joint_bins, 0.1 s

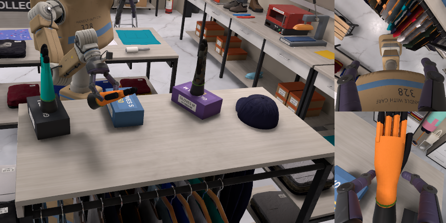R joints 40 26 2 103 30 -99 62, 538 -524 157, 66 -37 -65, -28 -93 25, 53, tips 0 -38 145, 0 32 146. L joints 156 -12 -111 79 -62 70 -82, 284 -6 278, 0 0 -100, 0 -100 0, 126, tips 0 75 146, 0 -74 147. Torso joints 739. Camera 1145 -1428 747, -33 80 -50, 89 44 10

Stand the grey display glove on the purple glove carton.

114 142 109 146 138 147 153 78 128 128 128 128 128 128 128 128 128 128 128 128 128 255 128 128 128 128 128 128 128
